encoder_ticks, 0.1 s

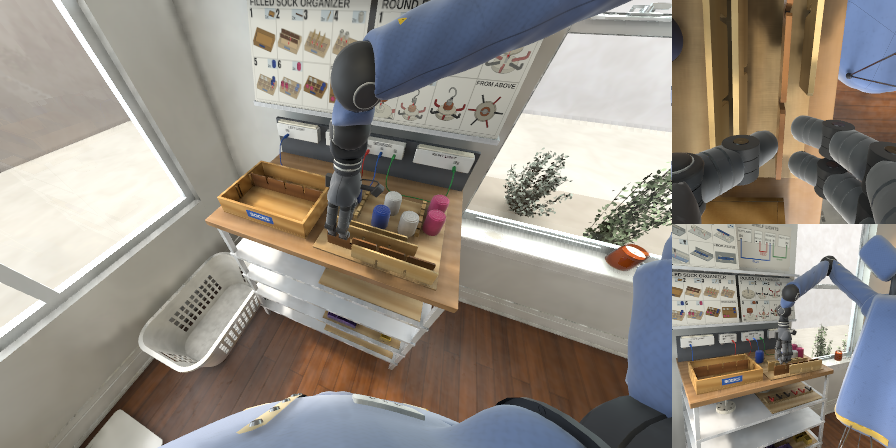R joints 124 24 -113 129 -62 20 37, 545 -22 96, -5 3 -100, -92 39 6, 9, tips 0 -16 176, 15 15 178, -15 15 178. Torso joints 571. Camera 135 -4 547, 68 0 -73, 0 -100 0
3454,2320,757,3514,1345,2280,2465,9,0,-16,176,15,15,178,-15,15,178,571

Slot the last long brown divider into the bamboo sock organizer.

3445,2313,748,3512,1346,2268,2464,8,0,-16,177,15,15,178,-15,15,178,571
